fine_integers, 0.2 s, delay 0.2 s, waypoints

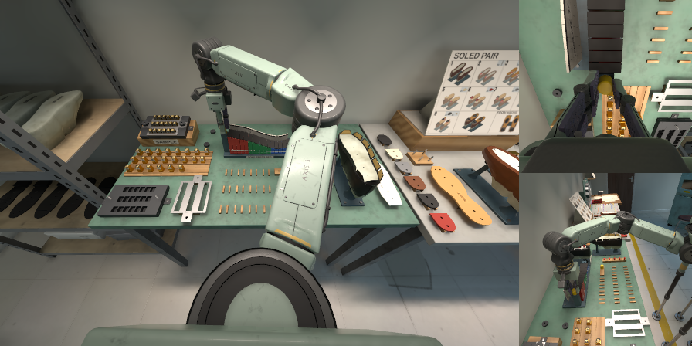R 798 155 138, 0 0 -100, -100 -3 0, 21. Base. Head 1 50. Camera 232 1 543, 64 1 -77, 2 -100 0
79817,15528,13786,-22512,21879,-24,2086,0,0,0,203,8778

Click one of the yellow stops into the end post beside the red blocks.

79806,15525,12247,-22466,21899,11,1180,1,-8,1,207,8777
